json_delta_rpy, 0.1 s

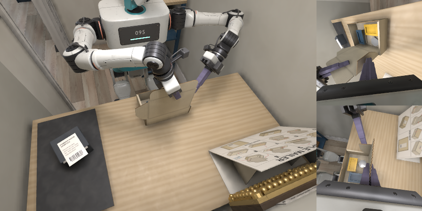R 512 63 203, -2 42 -91, 100 3 -1, 2. L 472 172 156, 38 -65 -65, -2 70 -71, 0. Base. Camera 867 -168 751, -50 21 -84, 31 95 6

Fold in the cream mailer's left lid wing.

{"right": {"grip": 0.00}, "left": {"position": {"x": 1.1, "y": -9.5, "z": -0.9}, "rotation": {"roll": -4.4, "pitch": -0.2, "yaw": 0.2}}}
